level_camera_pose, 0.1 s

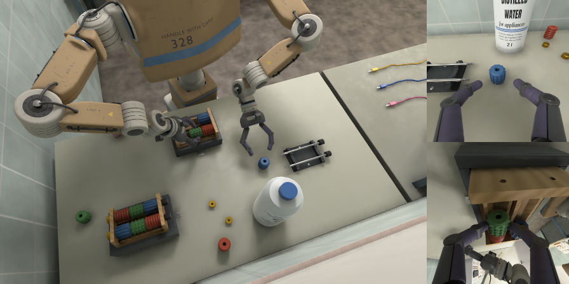R -68 800 438, 47 82 33, -31 -19 93, 33, tips 0 -25 146, 0 25 146. L 173 827 381, 27 53 -80, -95 0 -32, 57, tips 0 37 146, 0 -36 146. Base. Camera 882, 0 90 45, 100 0 0
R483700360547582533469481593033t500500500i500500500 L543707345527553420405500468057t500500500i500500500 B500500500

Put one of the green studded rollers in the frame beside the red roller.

R483700360547582533469481593020t500499500i500501500
